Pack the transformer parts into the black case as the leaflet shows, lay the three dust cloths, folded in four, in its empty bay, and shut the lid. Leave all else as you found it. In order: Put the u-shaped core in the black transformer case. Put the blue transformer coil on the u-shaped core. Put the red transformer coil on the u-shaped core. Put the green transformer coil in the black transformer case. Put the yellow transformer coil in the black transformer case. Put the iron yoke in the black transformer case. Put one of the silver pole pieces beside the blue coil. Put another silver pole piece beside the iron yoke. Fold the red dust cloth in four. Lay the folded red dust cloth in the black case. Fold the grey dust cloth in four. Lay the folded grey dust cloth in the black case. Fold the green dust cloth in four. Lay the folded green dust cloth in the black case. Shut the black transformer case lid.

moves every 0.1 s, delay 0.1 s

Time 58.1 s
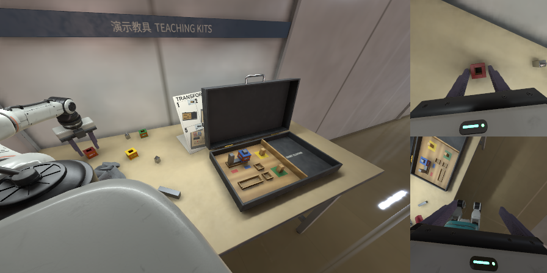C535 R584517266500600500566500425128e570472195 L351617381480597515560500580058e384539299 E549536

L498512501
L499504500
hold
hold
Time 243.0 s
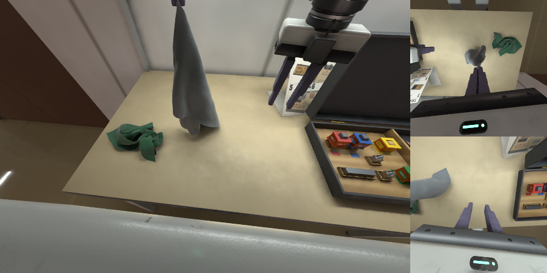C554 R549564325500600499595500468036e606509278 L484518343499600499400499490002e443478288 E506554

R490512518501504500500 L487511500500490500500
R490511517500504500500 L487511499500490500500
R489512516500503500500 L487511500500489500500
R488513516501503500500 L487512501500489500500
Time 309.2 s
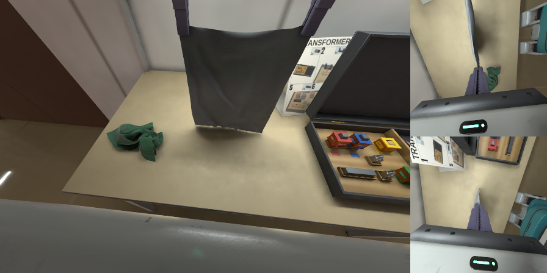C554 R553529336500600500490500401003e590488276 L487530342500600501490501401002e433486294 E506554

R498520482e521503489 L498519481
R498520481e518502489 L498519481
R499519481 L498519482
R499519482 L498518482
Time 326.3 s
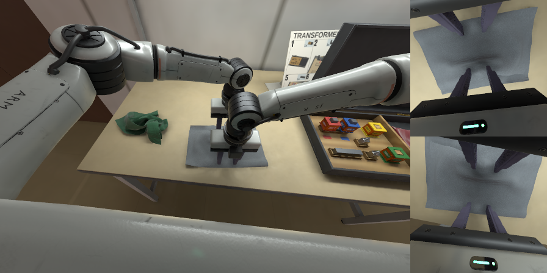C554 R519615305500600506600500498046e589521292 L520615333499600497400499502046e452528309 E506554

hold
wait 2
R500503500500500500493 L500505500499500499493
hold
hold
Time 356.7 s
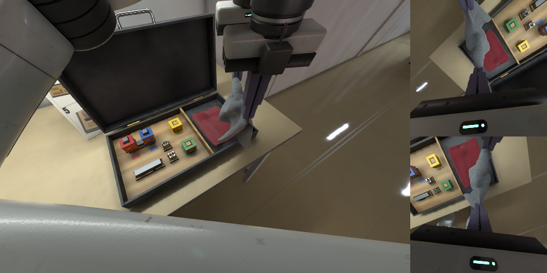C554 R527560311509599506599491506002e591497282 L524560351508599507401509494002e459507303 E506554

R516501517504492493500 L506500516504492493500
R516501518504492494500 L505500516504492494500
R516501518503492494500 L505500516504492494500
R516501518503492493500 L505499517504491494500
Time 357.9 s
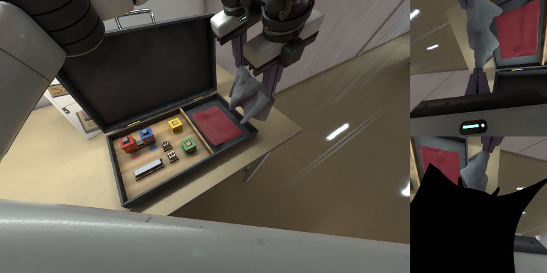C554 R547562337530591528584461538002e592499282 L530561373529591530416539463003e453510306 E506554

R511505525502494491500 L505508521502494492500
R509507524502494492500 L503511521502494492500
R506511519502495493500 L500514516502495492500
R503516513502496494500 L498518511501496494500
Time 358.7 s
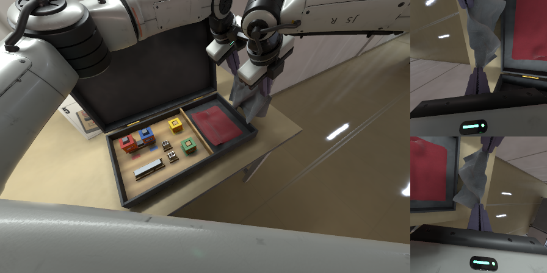C554 R549575348540585534573448545002e586505288 L529577383538585537427552456003e446520309 E506554

R476507485 L476506485e465496501
R475504484 L475504484e465495499
R475504484499500500500 L475505484e466496497
R475506485 L475506485e469497496
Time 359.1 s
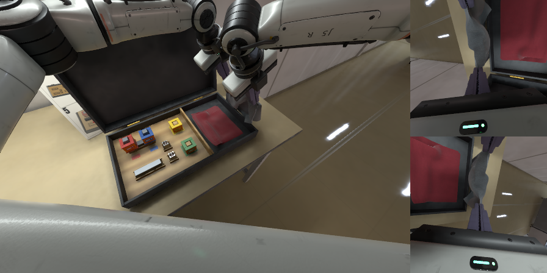C554 R538578342540585534573448545002e579505291 L518579376538585538427552456003e431518309 E506554

R475508486 L475508485e470499495
R476510485 L476510485e473500495
R477512485 L477512486
R477513486 L477513486
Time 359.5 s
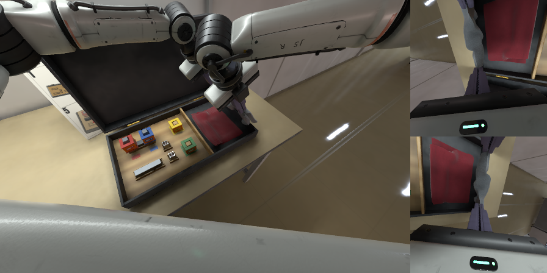C554 R528582335540585534573448545002e571507293 L508583370538585537427552456003e418518306 E506554

R478514487 L478515486
R479516487 L478516487
R480518488 L480518488499500500500
R481520489 L481520489
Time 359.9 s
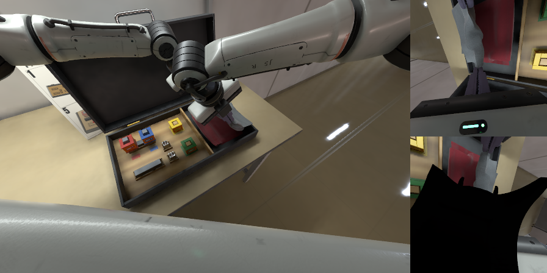C554 R518589329540585534573448545002e562510295 L498590364538585537427552456003e408521303 E506554

R482522489 L482522489
R483522489 L483522489e485505493
R485520490 L485520491
R488518492 L487518493
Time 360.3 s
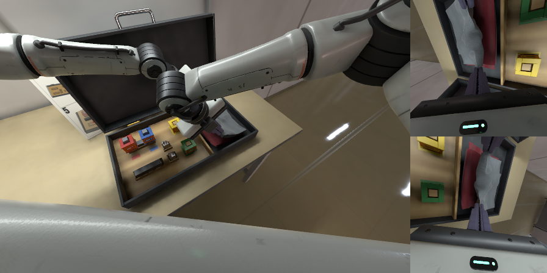C554 R511598325540585534573448545002e554516297 L491600359538585537427552455003e401524300 E506554

R490516495 L490516494
R493512496 L493513495
R496506497
hold
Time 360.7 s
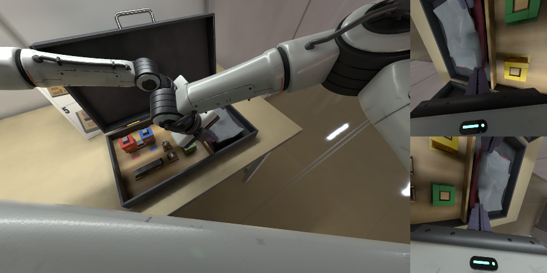C554 R507603323540585534573448545002e550519297 L488605357538585537427552455003e398526299 E506554

L500500500
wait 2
R500502500 L499501501
R501504499 L498502502
R500505499 L498502503
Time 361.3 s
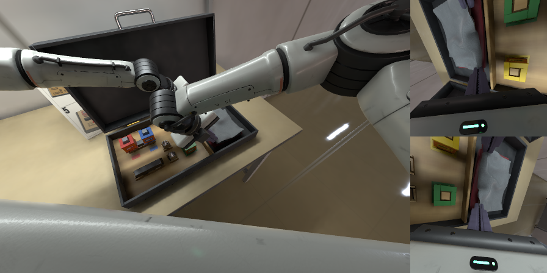C554 R507604323540585534573448545002e550519297 L487605357538585537427552455003e398526299 E506554

R500504499 L498501503
R500503499
hold
hold
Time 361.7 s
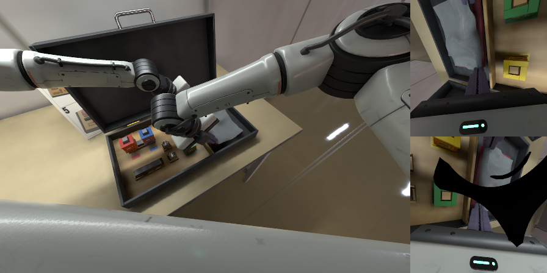C554 R507606322540585534573448545002e550520297 L487606358538585537427552455003e398527299 E506554

hold
hold
hold
L500500499
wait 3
R500500500500500500512 L500500500500500500511
hold
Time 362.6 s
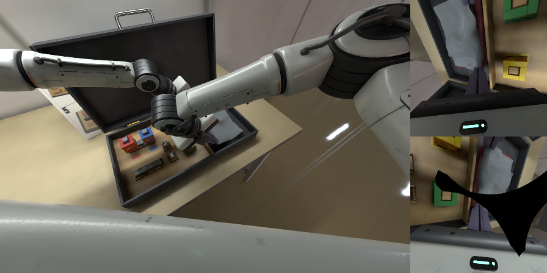C554 R507606322540585534573448545002e550520297 L487606358538585537427552455003e398527299 E506554

hold
hold
hold
hold
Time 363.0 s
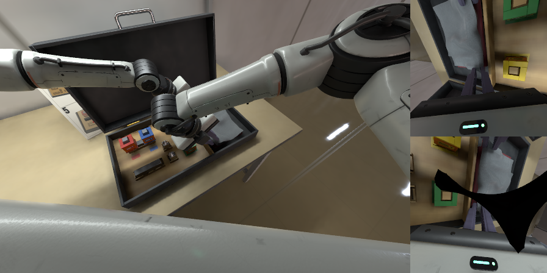C554 R507606322540585534573448545014e550520297 L487606358538585537427552455014e398527299 E506554

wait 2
R495494497 L495495497
R490488494 L490488494
R487480491 L487480491
R487475488 L487475488
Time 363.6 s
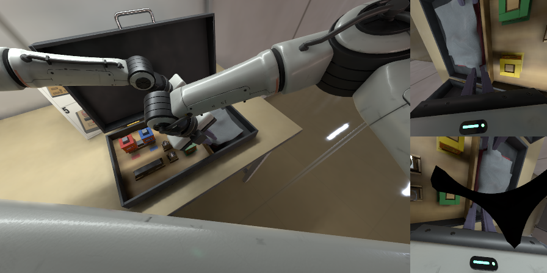C554 R504601320540585534573448545014e548518296 L483601355538585537427552455014e394525296 E506554

R490472486 L489472486
R493472485 L493472485e490485489
R497474486498501502500 L498474486498502503500
R501476488497503505500 L501477487496504506500
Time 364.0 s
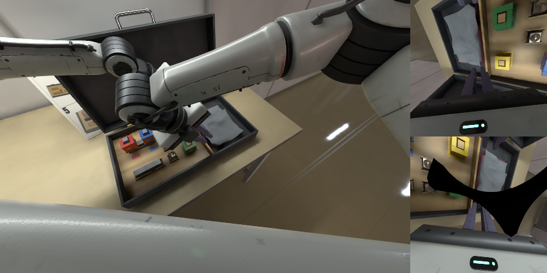C554 R501589313539586533574449545014e547512295 L480589349537586536426550456014e389519291 E506554

R503479490496505507500e517482496 L504479488495505507500
R502480491494506508500e518478494 L504480489494505508500
R501481491494505509500e520485496 L503481489493505509500
R502482491494505509500e522492498 L504482489493505509500
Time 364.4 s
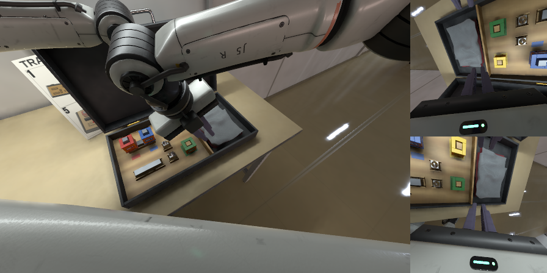C554 R501579309530592524582462543014e555504293 L481580344529592525417537458014e395512293 E506554

R503484491494506509500 L505483489494505508500
R503484492495506509500 L505484489494505508500
R503485492495505508500 L505485490494505509500
R504486493494505508500 L506486490494505509500
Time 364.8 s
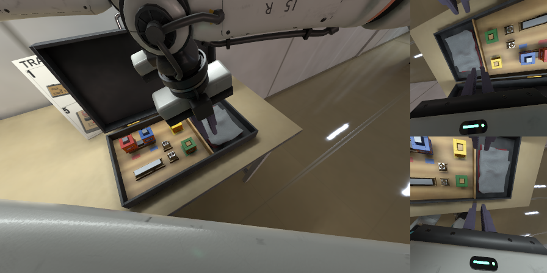C554 R503572305519597514590477538014e565503292 L483572339518597514410522462014e404506297 E506554

R504488493494505509500 L507487491494506508500
R504489494494505509500 L508489492494505508500
R505491496495505508500 L509491493495504508500
R505494497495504507500 L509493494495504507500
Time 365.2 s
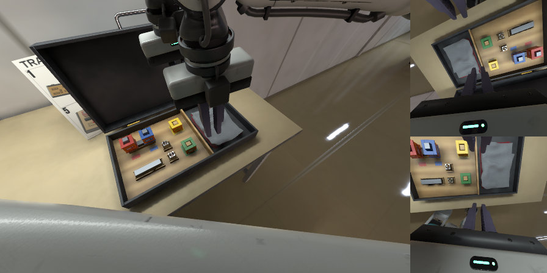C554 R505567303506600505594493532014e575504291 L487567335506600505406507468014e415502300 E506554

R504496497496503505500 L507496495496504505500
R503498498497503503500 L505498496497503504500
R501499499499502502500 L503499498
hold
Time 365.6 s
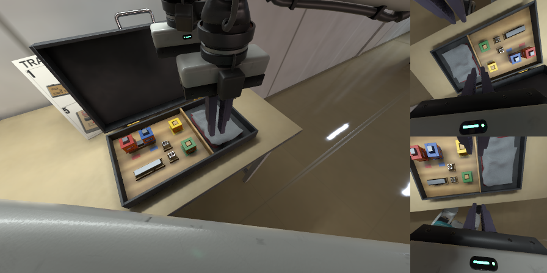C554 R506566302500600500596500528014e580506291 L489566334500600500404500472014e421501302 E506554

hold
hold
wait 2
B500500495
B499500485
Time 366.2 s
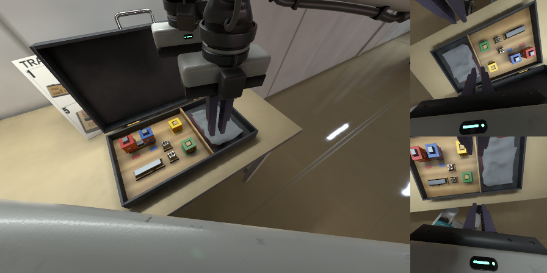C554 R506566302500600500596500528014e580506291 L489566334500600500404500471014e421501302 E506554

B498500475
B497500465
R501499500 L501500500 B497500456
L501500500 B497500448
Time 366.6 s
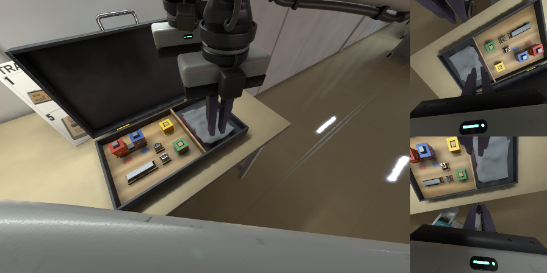C554 R506566302500600500596500528014e580506291 L489566334500600500404500471014e422501302 E506554

R501500500 B496500441
L501500500 B495500434
B495501429
B495501425
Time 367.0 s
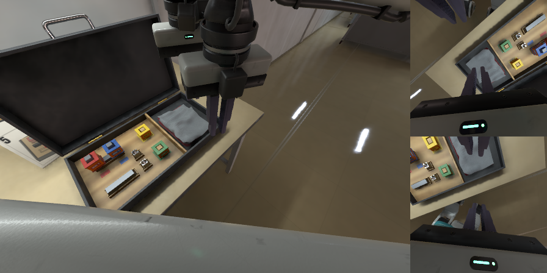C554 R506566302500600500596500528014e580506291 L490566334500600500404500472014e422501302 E506554

R500500500 L500500500 B495500423
B495500422
B495501423
B495501425
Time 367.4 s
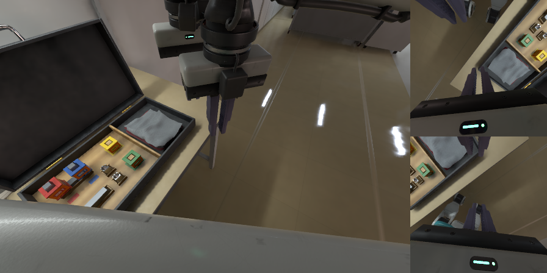C554 R506566302500600500596500528014e580506290 L490566334500600500404500472014e422501302 E506554

B495500428
B495500432
B496500438
B497500445
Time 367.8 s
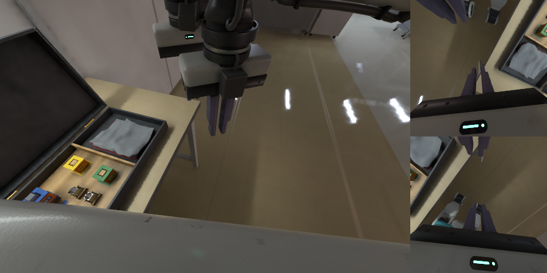C554 R506566302500600500596500528014e580506291 L490566334500600500404500471014e422501302 E506554

L499500500 B497500452
L499500500 B497500461
Le500496498 B498500471
R499500500 B499500481
